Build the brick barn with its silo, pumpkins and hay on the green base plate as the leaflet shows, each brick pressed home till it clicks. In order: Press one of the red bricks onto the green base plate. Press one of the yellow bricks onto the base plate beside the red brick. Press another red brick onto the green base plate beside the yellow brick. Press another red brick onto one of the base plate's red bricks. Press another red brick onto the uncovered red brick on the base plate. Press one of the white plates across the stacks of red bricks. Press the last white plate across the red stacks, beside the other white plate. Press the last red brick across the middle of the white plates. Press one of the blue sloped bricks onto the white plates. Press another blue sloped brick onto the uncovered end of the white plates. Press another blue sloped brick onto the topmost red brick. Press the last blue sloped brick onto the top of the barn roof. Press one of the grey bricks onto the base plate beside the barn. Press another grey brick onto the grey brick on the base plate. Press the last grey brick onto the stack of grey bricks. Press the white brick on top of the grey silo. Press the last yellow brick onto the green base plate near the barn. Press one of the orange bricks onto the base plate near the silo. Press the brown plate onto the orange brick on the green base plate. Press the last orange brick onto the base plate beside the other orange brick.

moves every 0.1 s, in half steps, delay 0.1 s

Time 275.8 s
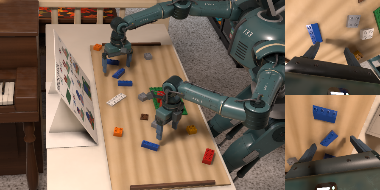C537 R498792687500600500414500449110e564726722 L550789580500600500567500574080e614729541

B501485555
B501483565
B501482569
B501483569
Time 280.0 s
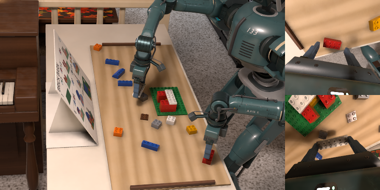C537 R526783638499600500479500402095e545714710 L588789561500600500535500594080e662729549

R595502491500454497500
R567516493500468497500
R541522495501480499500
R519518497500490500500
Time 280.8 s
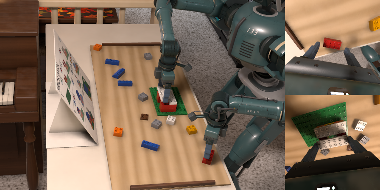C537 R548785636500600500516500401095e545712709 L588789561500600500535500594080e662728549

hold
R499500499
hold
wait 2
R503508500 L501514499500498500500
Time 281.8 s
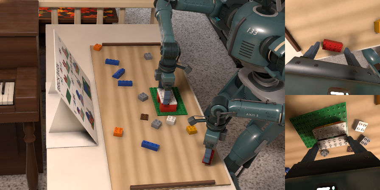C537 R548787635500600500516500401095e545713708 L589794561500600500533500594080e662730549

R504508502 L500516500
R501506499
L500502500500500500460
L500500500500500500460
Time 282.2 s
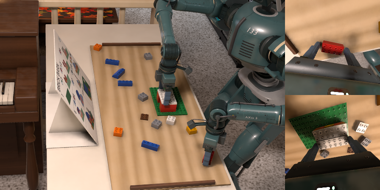C537 R549788635500600500516500401095e545714708 L589797561500600500534500594080e662731549

R501504501 L500500500500500500460
R500504503 L500500500500500500460
R501508504 L500500500500500500460
R500520503 L500500500500500500490
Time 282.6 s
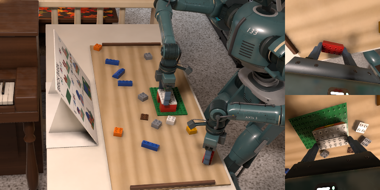C537 R549788635499600500516500401095e545714708 L589797561500600500533500594062e662731549

R500534500501500499500 L500500500500500500490
R500536500 L499502499500500500490
hold
hold
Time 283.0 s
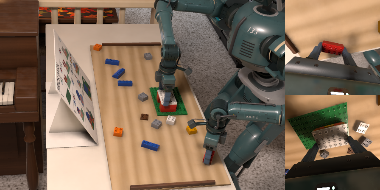C537 R549789635500600500516500401095e545715708 L589797561500600499533501594062e662731549

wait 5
L494502497
hold
hold
hold
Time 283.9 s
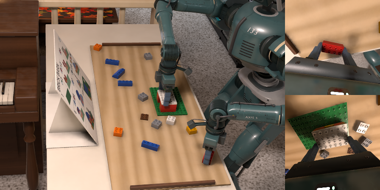C537 R549789635500600500516500401095e545715708 L588797561500600499534501594062e662731549

R500516500
R500504500500500500511
R500500500
L499502499
hold
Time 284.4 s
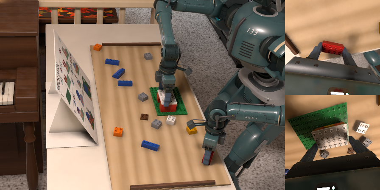C537 R549789635499600500516500401105e545715708 L588797560500600500533500594062e662731549

R499496501 L500498500
R496480504500504500500 L497478506500502500500
R488462514500510500500 L492456515500506500500
R470458541500528500500 L477446549500520500500
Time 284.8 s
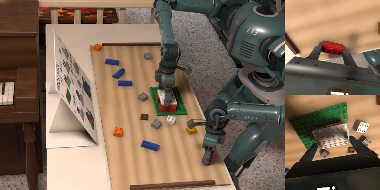C537 R549787636500600500515500401106e545714709 L588796561500600500534500594062e662731549

R449468569499546499500e490472569 L459448586501534499500
R435480586499560499500 L447456608500544500500
R431486593500564500474 L444464616500548500500e406486516
R432490595501564499500 L444472619500548500500e401484525
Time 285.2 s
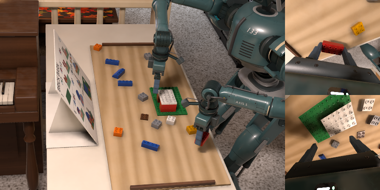C537 R539780648500600499485499401106e543708722 L580785576500600500553500585062e651729550

R431494593501564499500 L444476622501548499500e392486536
R431498593500564500500 L444480622503548500500e393492546
R430500592500564500500 L442484621501550501500e394492556
R431504593500564500500 L442490621501550501500e398496564
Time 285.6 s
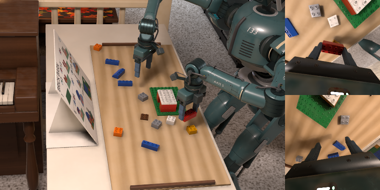C537 R525779668500600500442500419080e543707739 L569780601500600500579500561062e629726557

R429504595500564500500 L442492621501548501500e403496575
R431508593500564500500 L450502608501542501500e418500573
R431512593501564499500 L456510592500538500500e433508566
R431512590501564501500 L467514565501528501500e455508549
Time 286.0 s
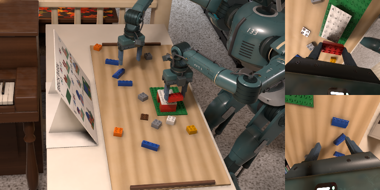C537 R510780688501600500411500454080e545709752 L557778626500600500595500530062e609725572

R434522591501562501500 L481522542501516501500e476512530
R438528581500554500500 L492518518501506501500e491510511
R448528567500546500500 L497506506500502500500
R465532545500532500500
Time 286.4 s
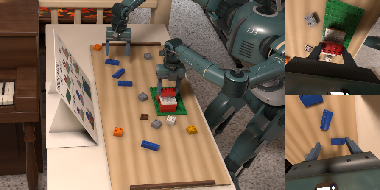C537 R496784706500600500400500496080e547712759 L552782636500600500599500517062e602727579

R480530526501518501500
R492520512501508501500
hold
R500502500
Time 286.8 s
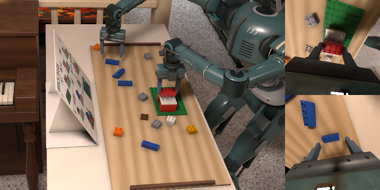C537 R491790713500600500401500513080e547715759 L552782636500600500599500516062e602727580

hold
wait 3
L503498500
hold
hold
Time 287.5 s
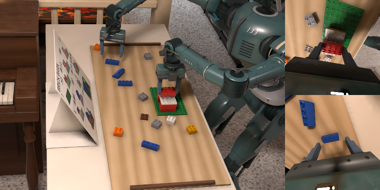C537 R491790713500600500401500513080e547715760 L553781636500600500599500516062e602727579

hold
R504506499 L499510501500502500500
R510514496 L497518503
R510520499 L500516500
R507522499 L503506497
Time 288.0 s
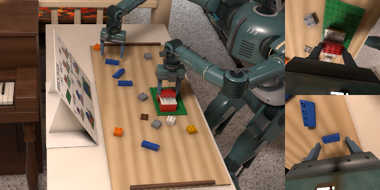C537 R492791712500600500401500513080e547716760 L552783636500600500599500516062e602728580

R503528500 L503502500
R501534499 L500502506
R500530500 L496502504
R499518499 L493502498
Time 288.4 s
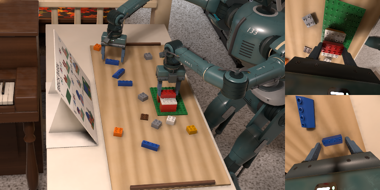C537 R493797712500600500401500513080e546718760 L553784636500600500599500516062e602728580

L499504493
R500502500500498500460 L506504495
R500500500500500500460 L504504502
R500500500500500500460 L500506506
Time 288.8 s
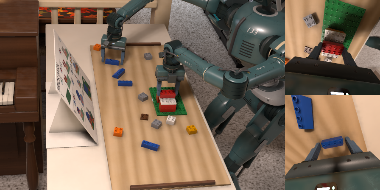C537 R493799712500600500401500513080e546719759 L552784636500600500599500516062e602728579

R500500500500500500460 L500520506
R500502500500500500460 L500534500
R500502500500500500490 L501536499
R497502500499500499490
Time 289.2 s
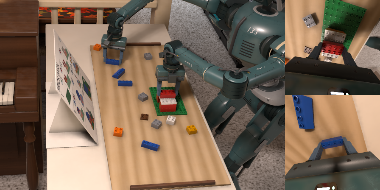C537 R493799712500600500401500513063e546719759 L552785636499600500599501516063e602729580

R497502500499500499490
hold
hold
hold
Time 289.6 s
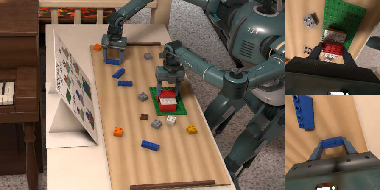C537 R493799712500600499401500513063e546719759 L552785636499600500599501516062e602729580

hold
hold
R496504498
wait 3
L500516500
L500504500501500499512
L500500500
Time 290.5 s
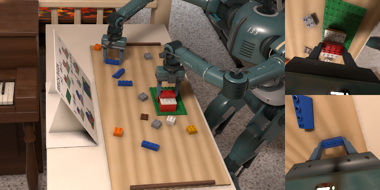C537 R493799712500600500401500513063e546719759 L552785636499600500599501516062e602729580

hold
hold
R500500500 L499496499
R501482499 L499478499
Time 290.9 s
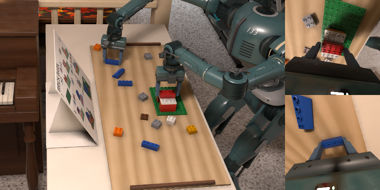C537 R493799712500600500401500513063e546719759 L552785636500600500599500516074e602729580

R507458493 L497458494500494500500
R528442469500496500500e503486506 L494454479500474500500e506470492
R549440441500492500500e505460493 L488462457500450500500
R567448419503490500500e501452477 L483476443499434499500
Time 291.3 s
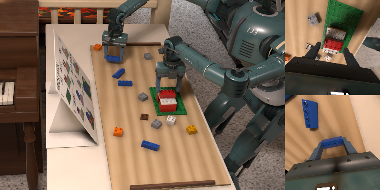C537 R495792710500600499401500512063e547717761 L552778635500600500597500523074e603725579

R575454410501490499500 L484486438499428499506
R581464404500488500500 L481494438500428500500
R581472404499488499500 L481500438499428501500
R584476402500488500500 L483504437499426501500e516496482
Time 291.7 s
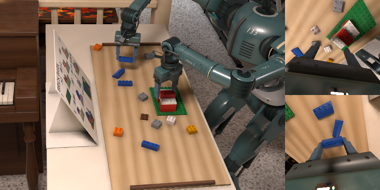C537 R510782692500600500400500504063e546709755 L548774622500600500574500567080e606723574

R585478403500490500500 L482506436499426499500
R584480402500488500500 L482506436500428500500
R584486402499488499500e496480422 L483508437500428500500
R584492402499488499500e501480415 L481510438500426500500
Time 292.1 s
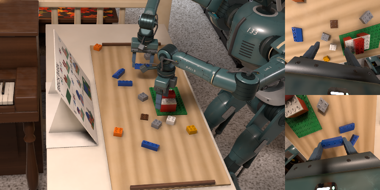C537 R528777671499600500400499496063e545704742 L544775609500600500530500596080e609723571

R582494406499488499500 L481512438499426499500
R572500415499490499500 L483514437497428500500
R560508429500492500500 L483516437499428501500e502502496
R542516451 L481518438500428500500e501500499
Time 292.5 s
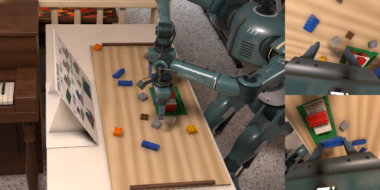C537 R545776652500600500401500487063e545701724 L541777595500600500476500597080e611725570

R527520470500496500500 L481518438500426500500
R512516486 L483522440497426500500
L483524440497430500500
L484526447499438501500
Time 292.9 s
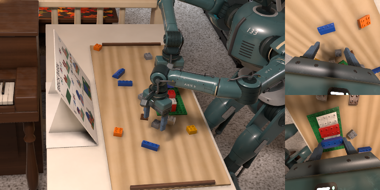C537 R551779644500600501401500484063e546703716 L537781582500600500430500571080e611726570

L486528456500448500500
L492528467500464500500
L495524480499478501500
L498516491499488501500
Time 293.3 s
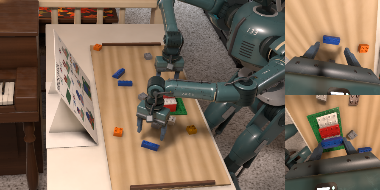C537 R551779644500600500401500484063e546703716 L534787573501600500408500540080e609729572

hold
hold
hold
hold
hold
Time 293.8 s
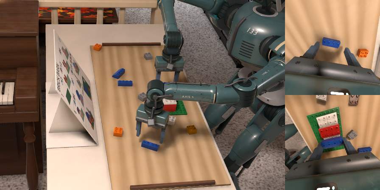C537 R551779644500600500401500484063e546703716 L534789572500600500406500535080e609730572

hold
R501498501
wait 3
R500508500 L504514496
R503518500500502500500 L509530492500498500500
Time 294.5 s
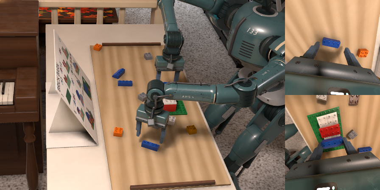C537 R551779644500600500401500484063e546702716 L534789572500600500406500535080e609730572

R503528500 L507540493
R503532497 L503540500
R500524497 L501528501
R499514496 L500518500
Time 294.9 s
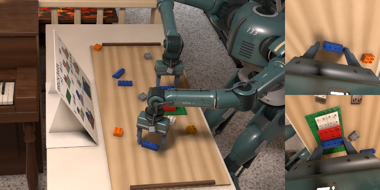C537 R552785644500600501401500485063e546705715 L535797571500600500406500534080e610734571

hold
R499504499 L499502501500500500460
L500500500500500500460
R501504499 L500500500500500500460
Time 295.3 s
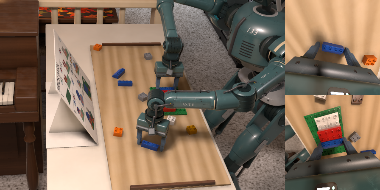C537 R552785644500600500401500485063e545706714 L535798571500600500406500534074e610735571

R503506500 L500500500500500500460
R503508500499500499500 L500500500500500500490
R503522500 L500500500500500500490
R501536501 L499500499500500500490
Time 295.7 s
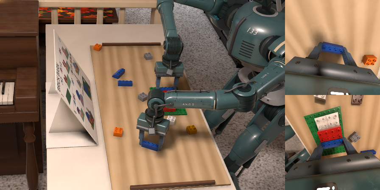C537 R552785644500600500401500485063e545706714 L535798571500600500406500534063e610735571

R501536501
hold
R500532503
hold
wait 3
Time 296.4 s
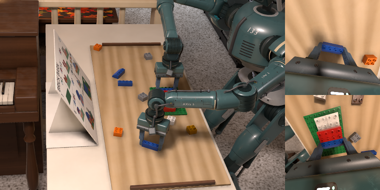C537 R552786644499600500401499485063e545706714 L535798571500600500406500534063e610735571

hold
L496504498
hold
L496504498
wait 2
R501516501
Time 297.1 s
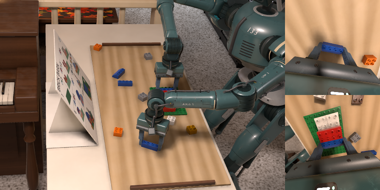C537 R552786644499600500401499485063e545706714 L535798571500600500406500534063e609735572

R500504500501500499511
R500502500
hold
hold
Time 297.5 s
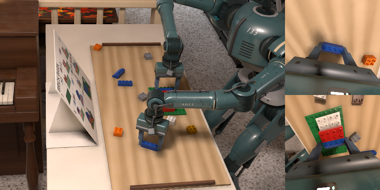C537 R552786644500600500401500485074e545706714 L535798571500600500406500534063e609735572

R499498501 L500498500e497492500
R499476501 L500480503500504500500e500480497
R494454505500506500500 L502458509500512500500
R476452522500530500500 L509448527500536500500
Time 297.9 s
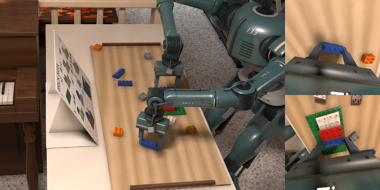C537 R551783644500600500401500486074e545706715 L535795571500600500407500536063e609733571

R457464539500554500500e502470544 L515452546500558500500
R443480550499570499500 L519462556501572499500
R438488554499576499506 L520468560501578499500
R437496555500576500500 L520472560501580499500
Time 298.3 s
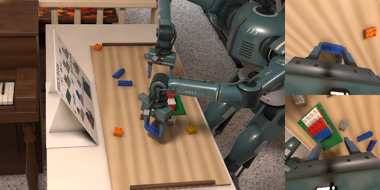C537 R542776652500600500403501526074e546700723 L538786581500600500430500572063e612728569

R437500555500576500500 L520474560501580499500e507486496
R437504555500578500500 L520478560501580499500e500486500
R435504554500578500500 L519482562500580500500e497486503
R435508554500576500500 L519482562501580501500
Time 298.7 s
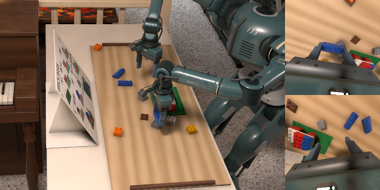C537 R529776664500600499432501573080e545700733 L542781593500600500481501598063e613726568

R437510555500576500500 L519482562503578500500
R437514555500576500500 L520484560501578499500
R438516554500576500500 L521486562501580499500
R438522554500576500500e495522524 L520488560500580500500e490492509
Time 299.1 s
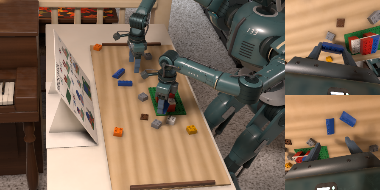C537 R515779675500600499481501598080e546701740 L546777606500600500538500592063e612724569

R440526553500574500500e493526520 L520490560500580500500e487490512
R444530549500566500500e494528514 L519494562500580500500e485494514
R453534540501556501500e492536512 L520496560501578499500e485500516
R468536527501540501500 L517500555501570499500e484500518
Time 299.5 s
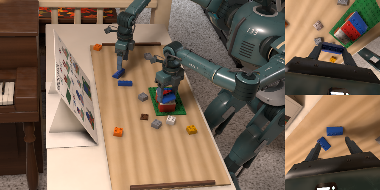C537 R503784686500600499532500595080e545706744 L550775619500600500583500556063e609723571

R481534518500524500500 L515506546500560500500
R491520508 L511514533501544501500
R497506503500502500500 L508518520503528500500
L504514510501514499500
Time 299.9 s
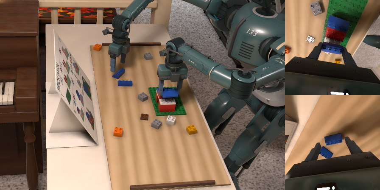C537 R500790689500600500546500589080e544711745 L553777628500600500598500520063e607724574

hold
hold
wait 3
L503498500
L504498502
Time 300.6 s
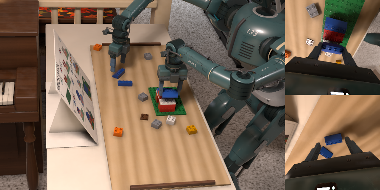C537 R500790689500600500546500589080e544711745 L553778628500600500599500516063e606725575

hold
hold
hold
R506508497 L493508498
R511516498 L489518497
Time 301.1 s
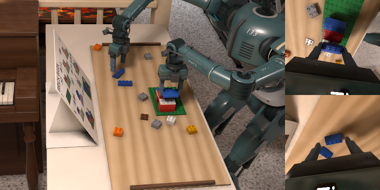C537 R500790689500600500546500589080e544711745 L554778629500600500599500516063e606725575

R511520498 L492528500
R507520499 L497532503
R504528499 L498524504
R501538499 L498514504
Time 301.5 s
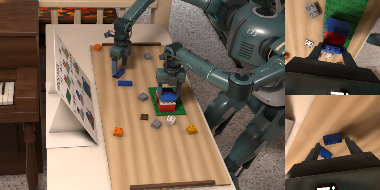C537 R502793688500600500546500589080e543712745 L552783629500600500599500516063e605727575

R500532500 L501506501
R500518500 L504502502
R500506500 L501502501500500500500
R500500500500500500460 L497502500
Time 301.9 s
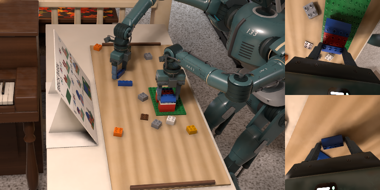C537 R502799688500600500546500589080e543715745 L552784629500600500599500516063e605728575

R500500500500500500460
R500500500500500500460 L496506498
R500500500500500500460 L499520499
R500500500500500500490 L501532499
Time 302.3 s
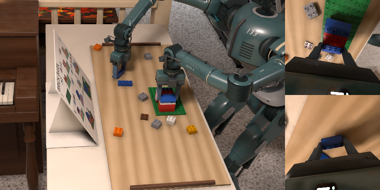C537 R502799688500600500546500589064e543715745 L552784629500600500599500516063e605728576

R499502499500500500490 L503534497
R499502499500500500490
hold
hold
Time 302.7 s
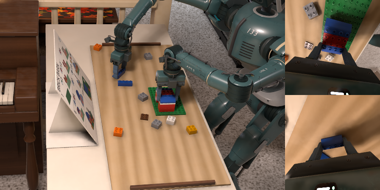C537 R502799688500600500546500589063e543715745 L552785629499600500599501516063e605729576

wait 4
R496502498
hold
hold
R497502497
hold
